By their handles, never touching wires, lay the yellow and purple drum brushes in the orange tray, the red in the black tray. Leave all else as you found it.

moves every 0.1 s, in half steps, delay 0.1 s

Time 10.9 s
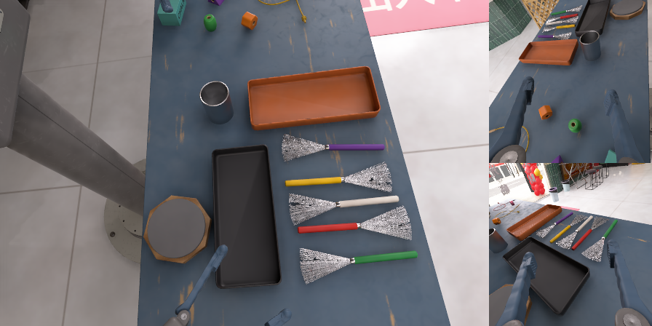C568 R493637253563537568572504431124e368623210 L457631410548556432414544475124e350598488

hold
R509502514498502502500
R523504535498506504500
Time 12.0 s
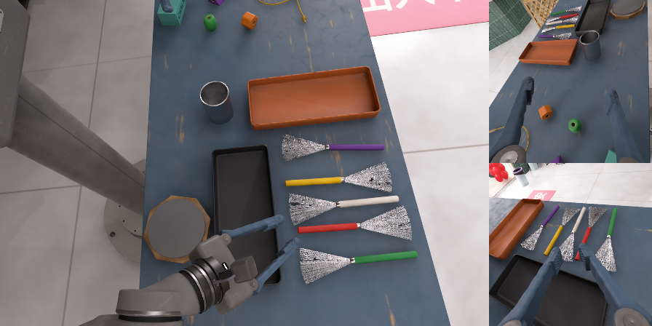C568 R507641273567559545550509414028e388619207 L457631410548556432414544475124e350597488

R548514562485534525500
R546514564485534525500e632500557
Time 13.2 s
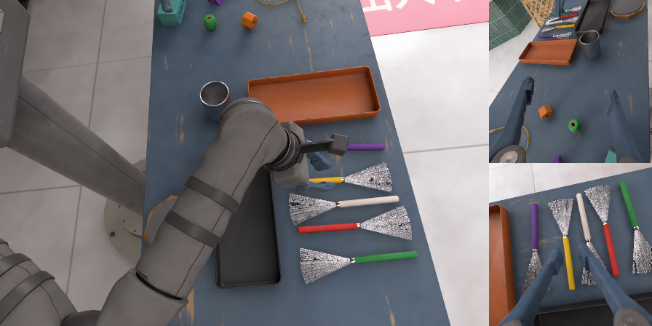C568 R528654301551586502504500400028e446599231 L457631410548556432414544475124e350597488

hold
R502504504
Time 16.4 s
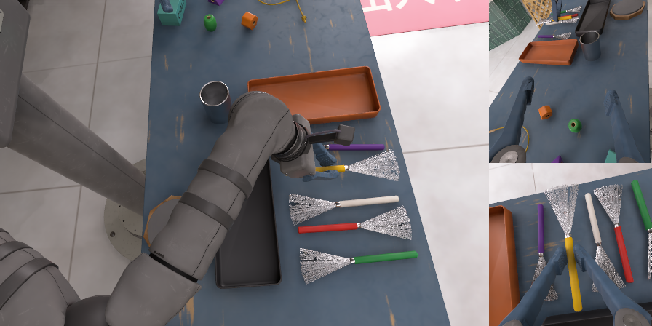C568 R530654307551586502504500400013e452592235 L457631410548556432414544475124e350598488

R486470615e555438586
R484488623e554446598
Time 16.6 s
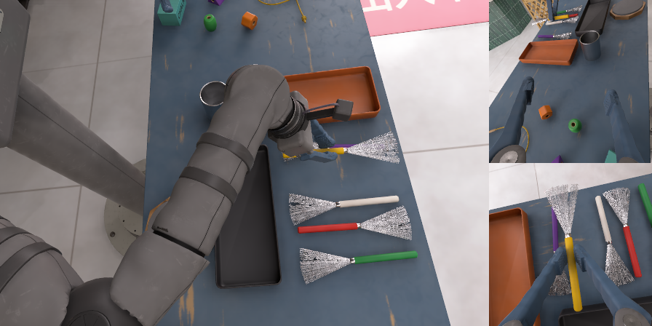C568 R530650316551586502503500400013e456587239 L457631410548556432414544475124e350598488

R485496625e548450606
R485500625e540454613
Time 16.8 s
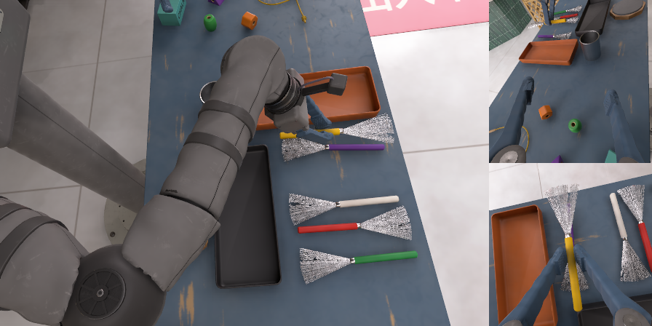C568 R529649326551586501503500400013e461582247 L457631410548556432414544475124e350597488

R486504623e532464615
R486512617500502500500e524478611
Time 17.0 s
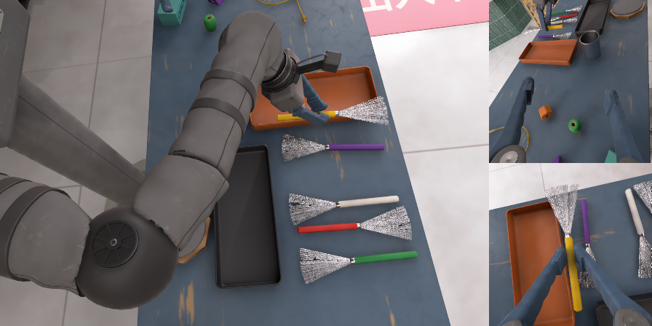C568 R528649337551586501503500400013e465578257 L457631410548556432414544475124e350597488

R488520607e516486605
R489528590e509498592
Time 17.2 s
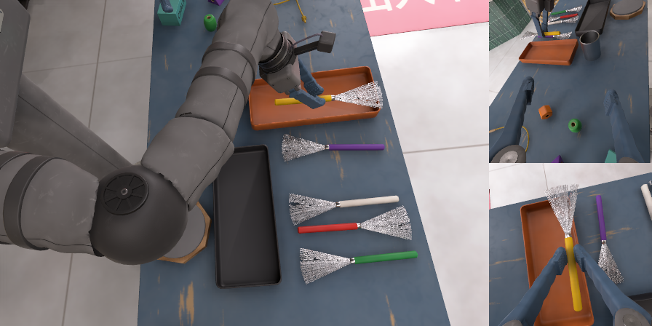C568 R527651347551586501502500400013e467576267 L457631410548556432414544475124e350597488

R491528574e503508576
R492526558e500516556
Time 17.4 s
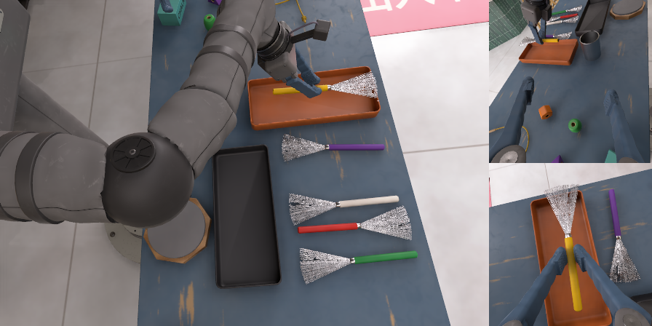C568 R526653354551586500501499400013e469575275 L457631410548556432414544475124e350597488

R494522544e498516542
R497514528
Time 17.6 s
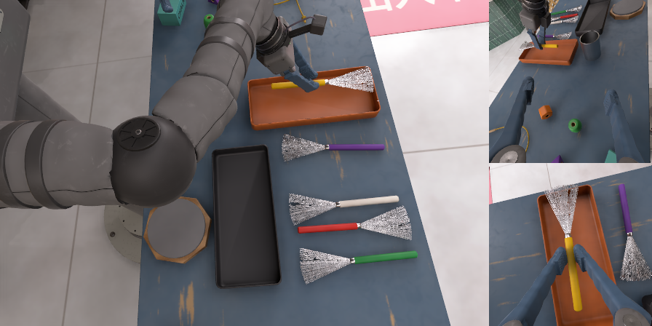C568 R525655359551586500501500400013e469576281 L457631410548556432414544475124e350597488

hold
hold
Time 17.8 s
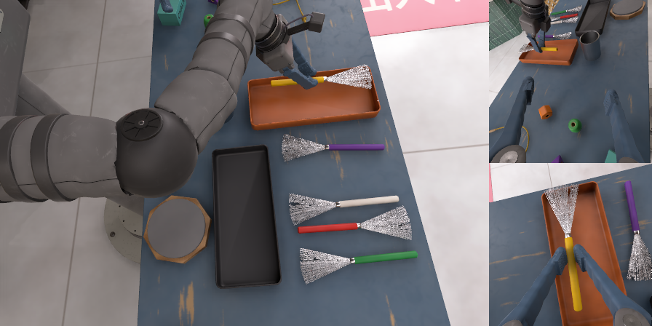C568 R525656362551586500502500400013e469577284 L457631410548556432414544475124e350597488

hold
R500518500e500500502
R500536498502498502500e500504506
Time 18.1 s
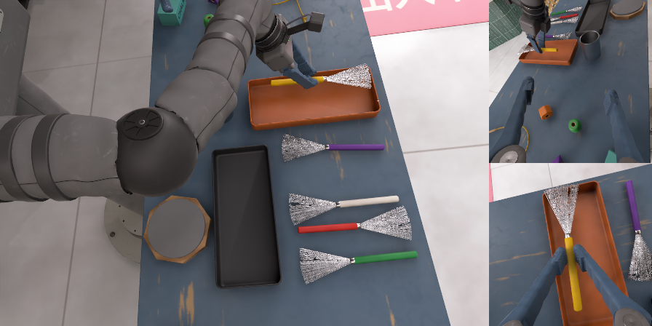C568 R525657362551586501502500400013e469578284 L457631410548556432414544475124e350598488

R500550498e498512508
R500552498
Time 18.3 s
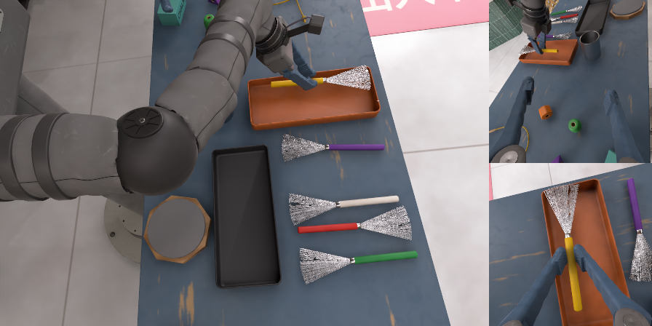C568 R525659362551586501502500400013e469578285 L457631410548556432414544475124e350598488

R498544498500500500500
R498532500500500498511
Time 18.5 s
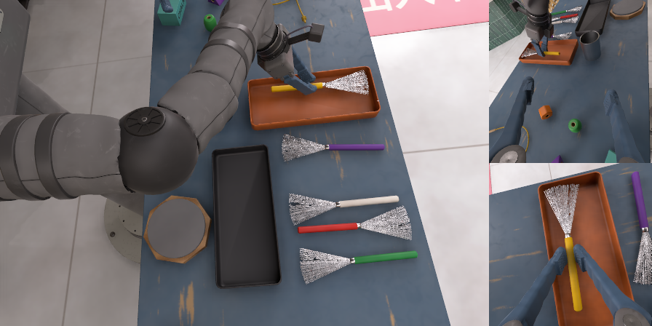C568 R525663362550586502502500400013e468579285 L457631410548556432414544475124e350598488

R500518500
R500508500500500500500
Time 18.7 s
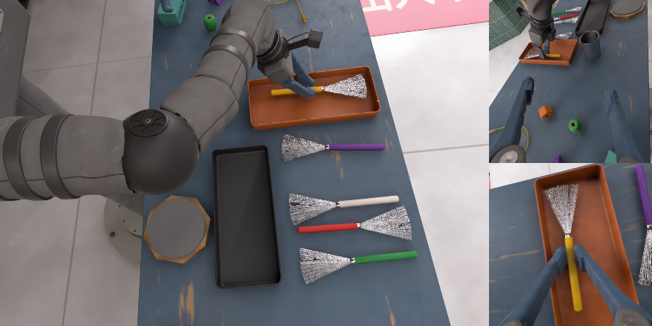C568 R525667361550586501502500400013e468581286 L457631410548556432414544475124e350598488

hold
hold
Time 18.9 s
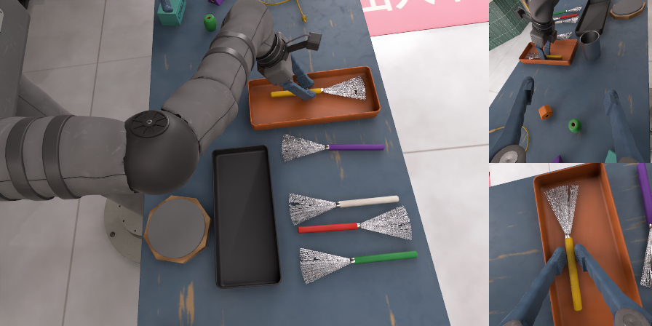C568 R525668361551586501502500400023e468582286 L457631410548556432414544475124e350598488

hold
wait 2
R500478500
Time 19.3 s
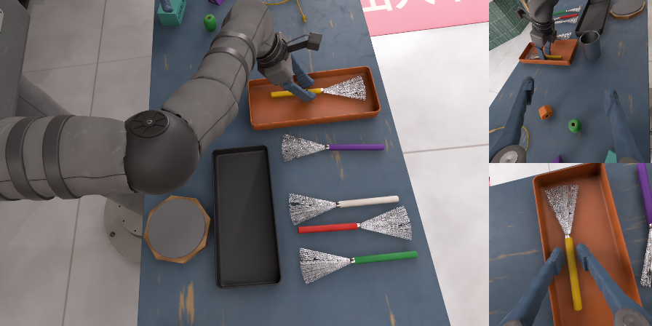C568 R525668362550586501502500400024e468582286 L457631410548556432414544475124e350598488

R500452498500500500508
R504422494
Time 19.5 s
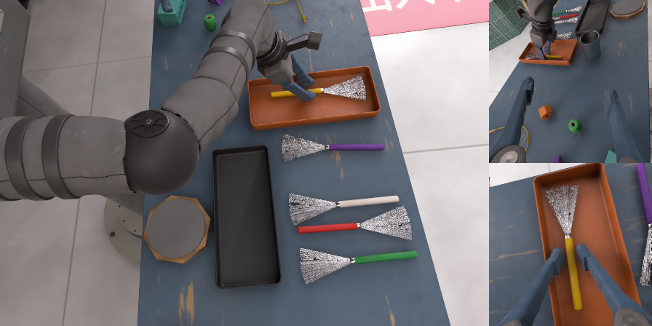C568 R525666361551586501502500400024e468582286 L457631410548556432414544475124e350598488

R507410484
R522418455500504500500
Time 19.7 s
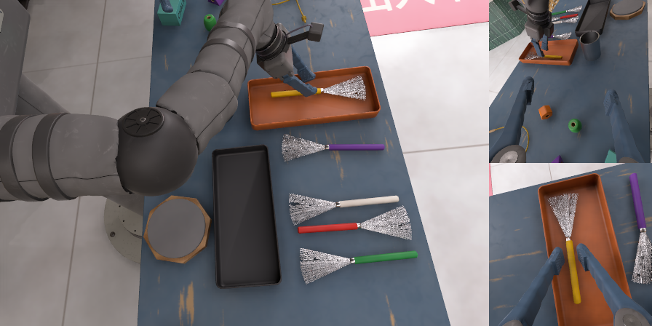C568 R525659361551586502502500400026e469578285 L457631410548556432414544475124e350598488

R537440425500506500500
R550474398500508498500
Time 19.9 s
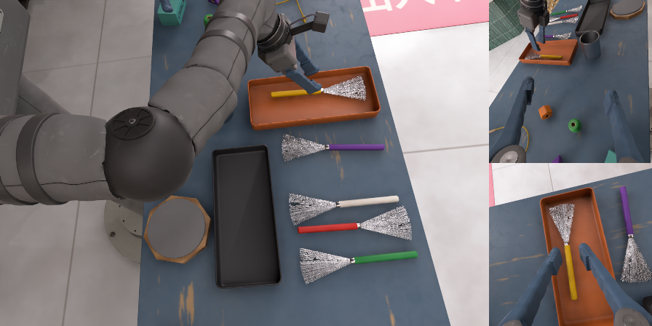C568 R527652357551586501501500400032e469573282 L457631410548556432414544475124e350598488

R554500390500506498500
R554516392500506498500
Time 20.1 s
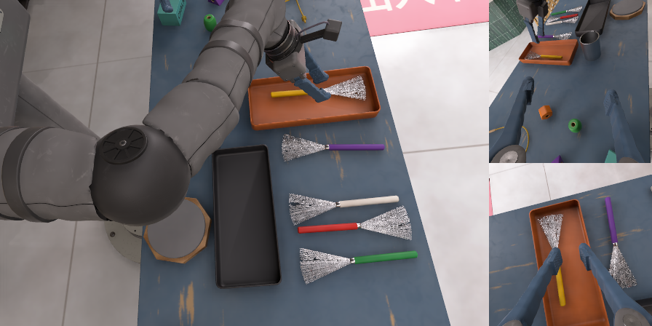C568 R531650348551586500499501400032e469571275 L457631410548556432414544475124e350598488

R550522398500506498500
R545522410
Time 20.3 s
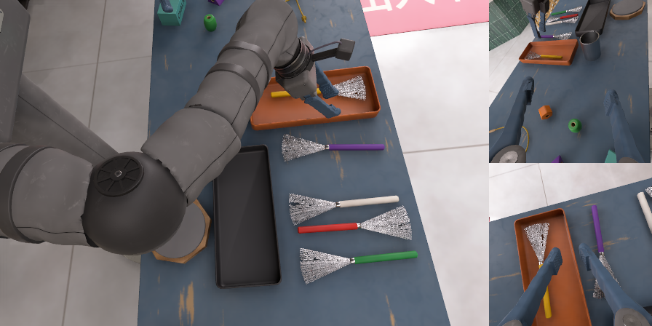C568 R536652339552586499498501400032e468571268 L457631410548556432414544475124e350598488

R537520423498504500500
R530514437
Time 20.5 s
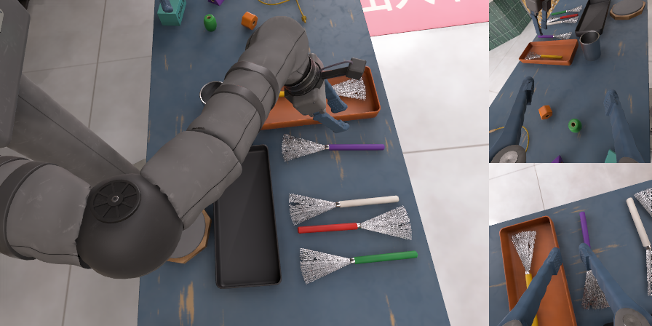C568 R539653331552585499496501400032e467573263 L457631410548556432414544475124e350598488

R522510453500502500500
R515506469
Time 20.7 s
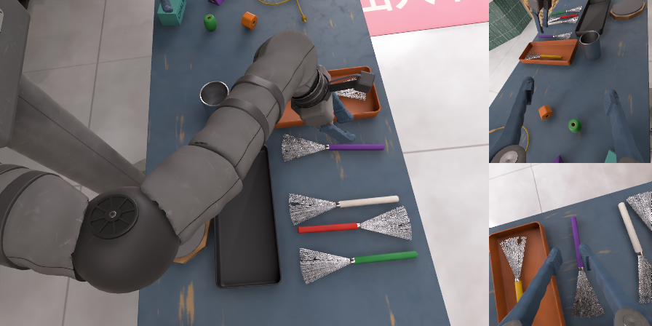C568 R542655326552586498495500400032e466574260 L457631410548556432414544475124e350598488

hold
R502502496
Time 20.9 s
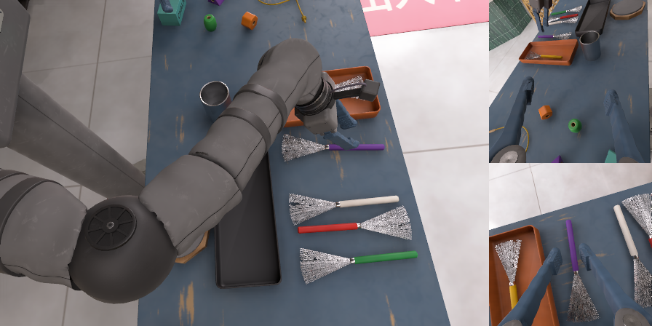C568 R543655324552585498495501400032e466574258 L457631410548556432414544475124e350598488

hold
hold
R506520500
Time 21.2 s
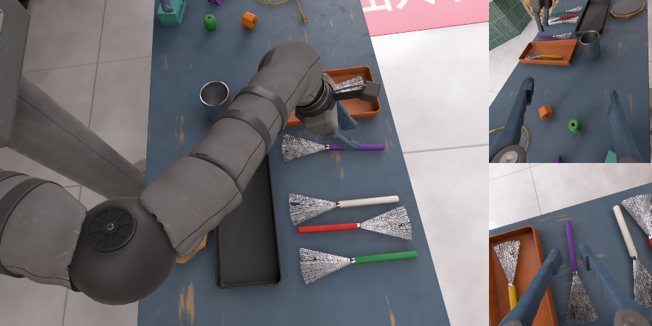C568 R543655323552585498495501400032e466575258 L457631410548556432414544475124e350598488

R510540500498500500500
R512558500
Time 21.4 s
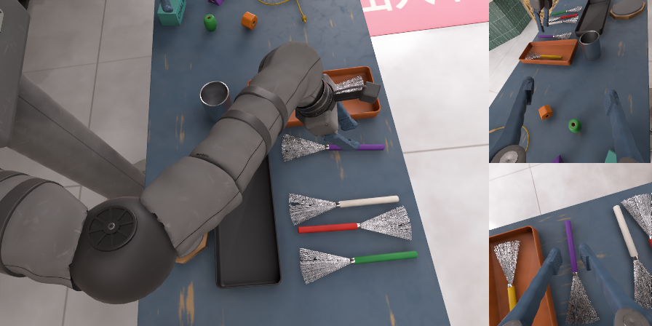C568 R543657323552585498495500400032e466575258 L457631410548556432414544475124e350598488

R510560502
R504554502
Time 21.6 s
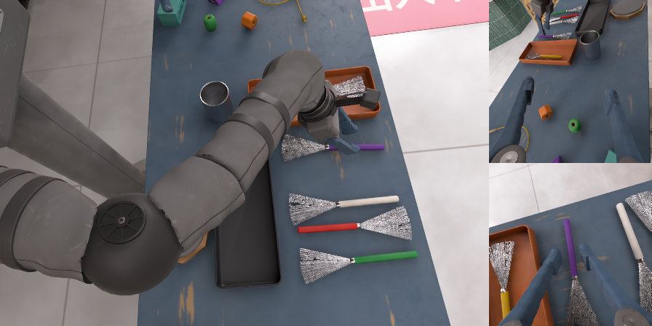C568 R544662323552586497495500400032e466578260 L457631410548556432414544475124e350598488

R502542502
R500528500
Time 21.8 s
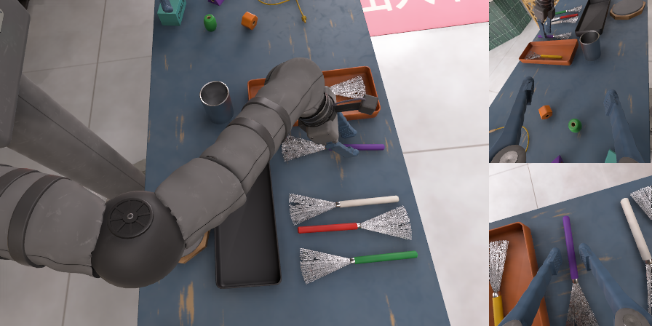C568 R545667324552586497495500400032e466581261 L457631410548556432414544475124e350598488

R500516500
R500508500
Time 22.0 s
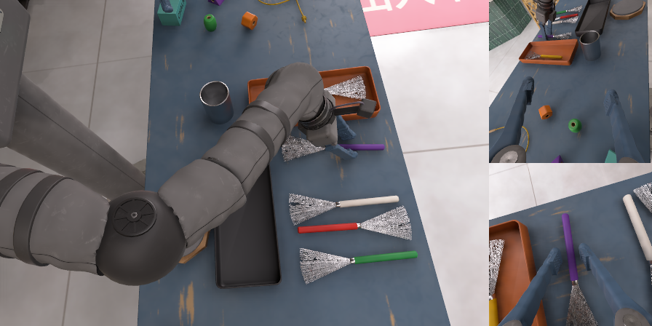C568 R545669323552585497495500400032e466583262 L457631410548556432414544475124e350598488

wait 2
R500504500500500500490
R500504500500500500490
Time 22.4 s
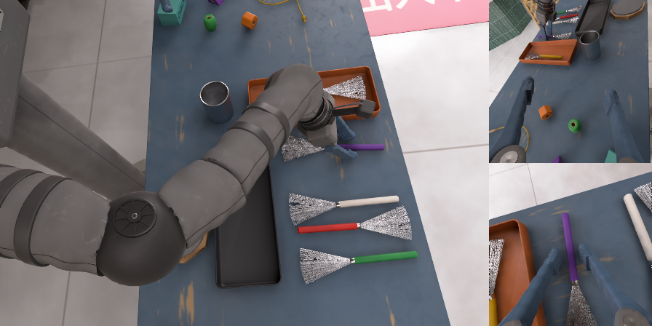C568 R545669324552585497495500400031e466583262 L457631410548556432414544475124e350598488

R500504500500500500490
R500504500500500500490
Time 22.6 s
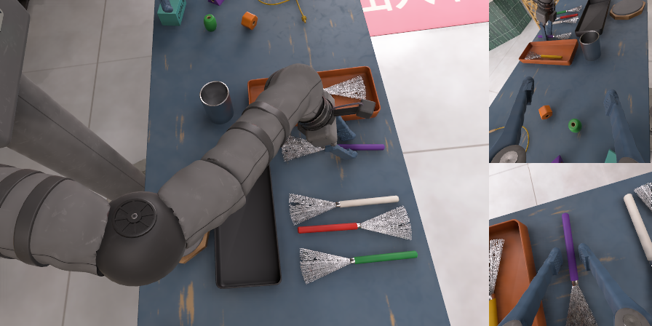C568 R545669324552585498495500400022e465583262 L457631410548556432414544475124e350598488

R500502498500500500490
R500502500500500500490
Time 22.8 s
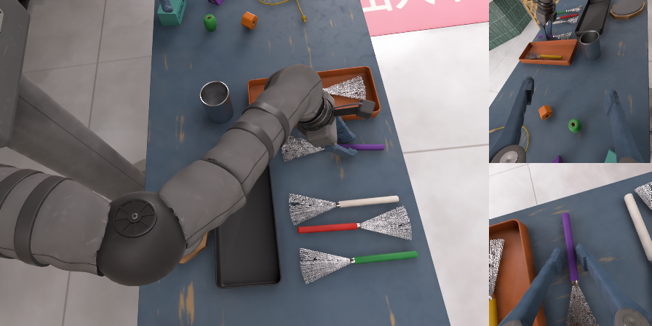C568 R545669324552585498495500400022e465583262 L457631410548556432414544475124e350598488

R500502500500500500490
R500502500498500500486
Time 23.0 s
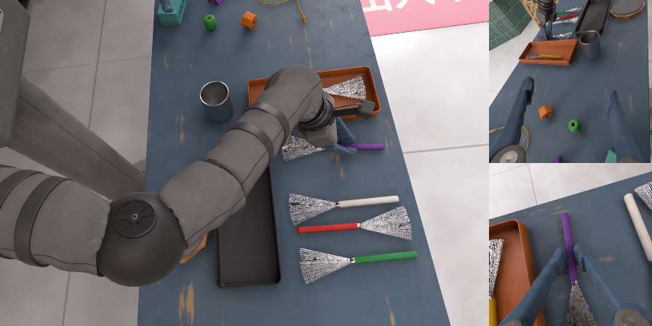C568 R545669324552585498495500400014e465583262 L457631410548556432414544475124e350598488

hold
hold
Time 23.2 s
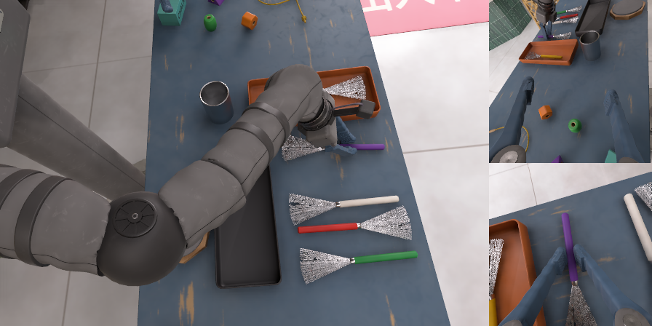C568 R545669324552585497495500400013e465583262 L457631410548556432414544475124e350598488

hold
hold
R500480500
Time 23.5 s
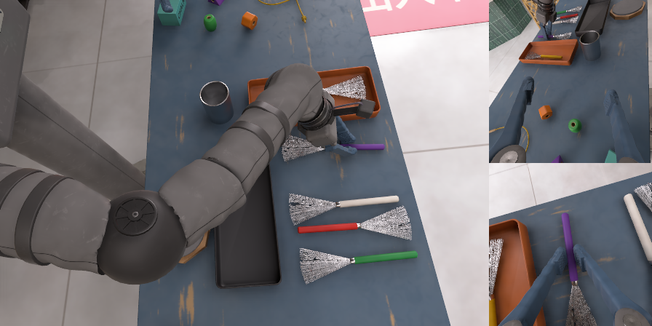C568 R545669324552585497495499400013e466583262 L457631410548556432414544475124e350598488

R500456500e504466492
R498422506
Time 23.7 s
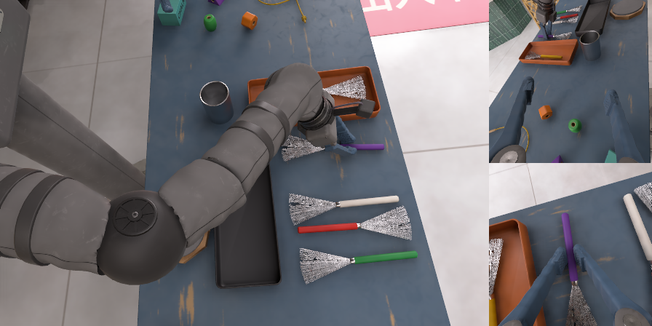C568 R545668323552585497495499400013e466583262 L457631410548556432414544475124e350598488

R491404514
R476408543500498502500
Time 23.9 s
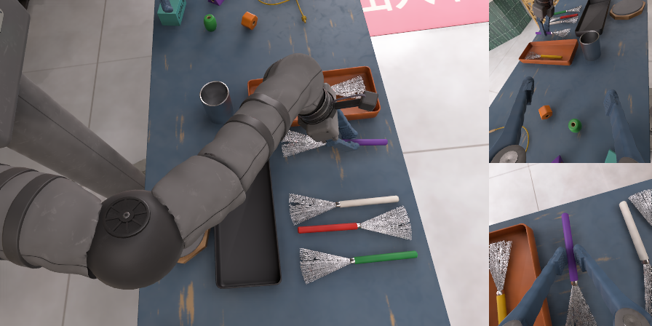C568 R545661324553585497495499400013e466579261 L457631410548556432414544475124e350598488

R459426572502496502500
R445458594500494502500
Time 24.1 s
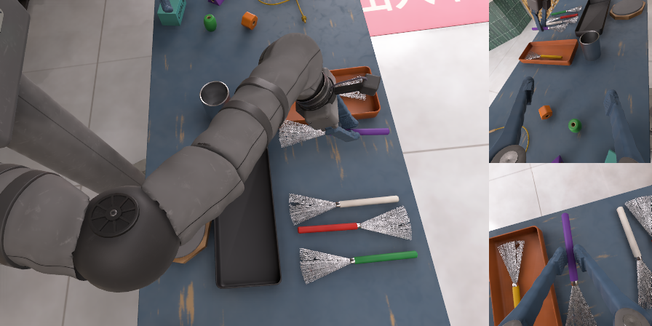C568 R543653327552585498496500400013e466574261 L457631410548556432414544475124e350598488

R444486600500492500500
R447514590
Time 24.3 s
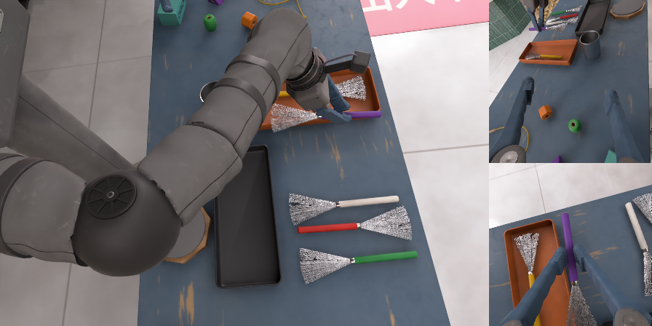C568 R538650336552585499498500400013e467571264 L457631410548556432414544475124e350598488

R457530576502494500500
R468536555
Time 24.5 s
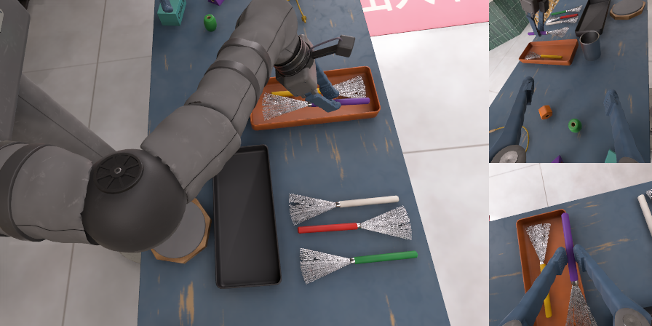C568 R534651344552585500500500400013e468571269 L457631410548556432414544475124e350598488

R477534539
R487522522
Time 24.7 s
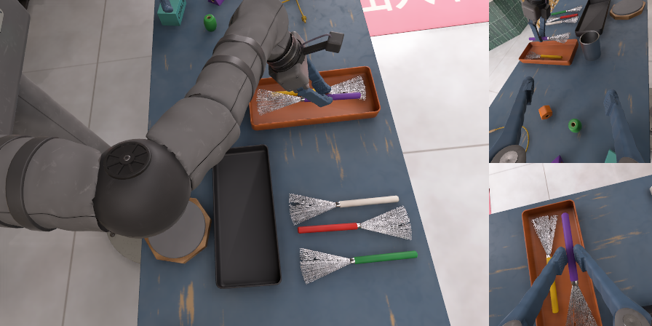C568 R531654348552585501501500400013e469573273 L457631410548556432414544475124e350598488

hold
hold
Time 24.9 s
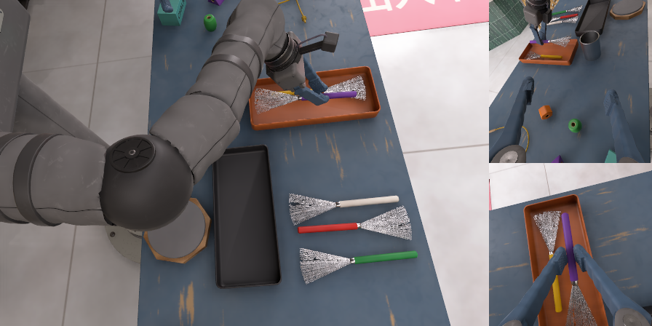C568 R530656350552585501501501400013e469575275 L457631410548556432414544475124e350597488

R500502500
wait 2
R500518500
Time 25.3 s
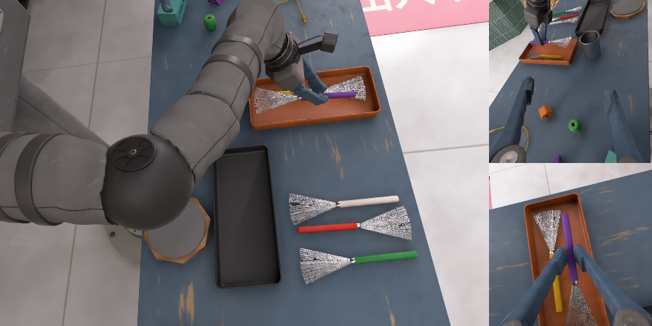C568 R530656350552585501501501400013e469575275 L457631410548556432414544475124e350598488

R500536500498498500500
R500552500
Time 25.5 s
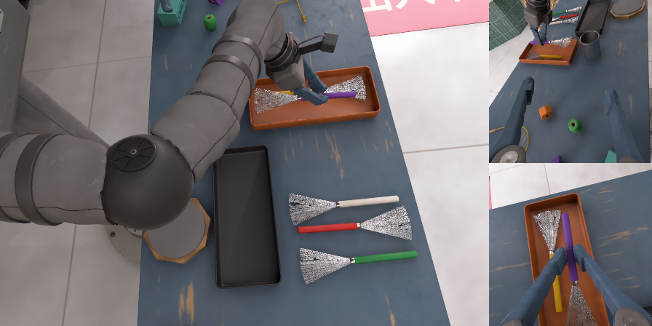C568 R530657350552585501501501400013e469576275 L457631410548556432414544475124e350598488

R500552500
R500544500
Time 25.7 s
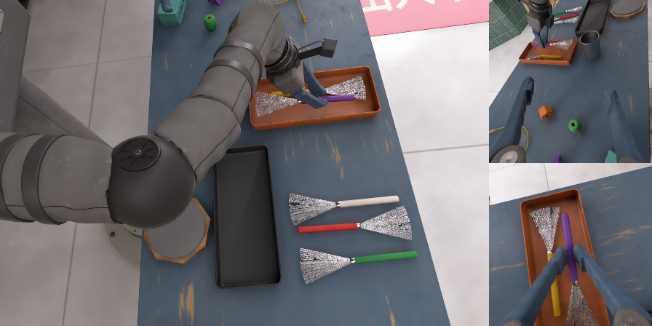C568 R530661350552586501502500400013e468578276 L457631410548556432414544475124e350598488

R500532500500500500511
hold
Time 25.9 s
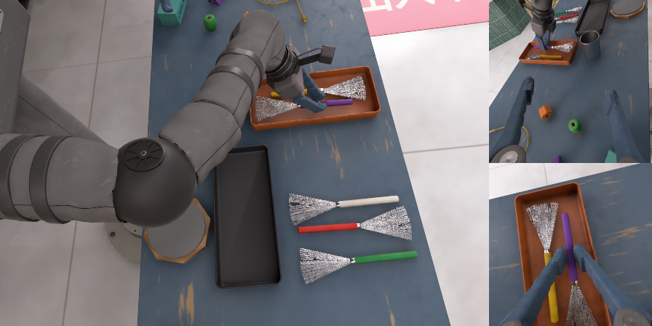C568 R530665350552586501502500400013e468581277 L457631410548556432414544475124e350598488

R500508500
hold
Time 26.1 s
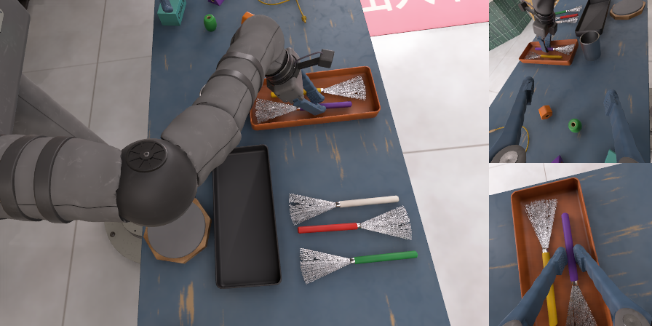C568 R530667350552586501502500400013e468582277 L457631410548556432414544475124e350598488

hold
hold
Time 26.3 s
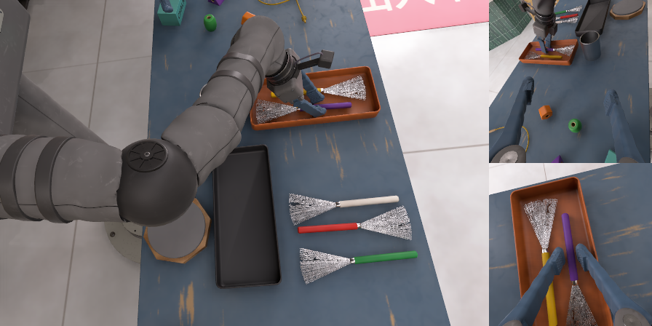C568 R530668350552586501502500400024e468582277 L457631410548556432414544475124e350598488

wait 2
R500478500
R500452500500500500504
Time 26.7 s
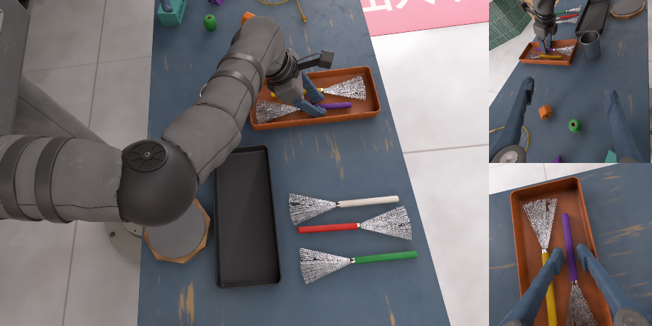C568 R530668350552586501502500400024e468582277 L457631410548556432414544475124e350598488

R502422496e505444484
R501408484
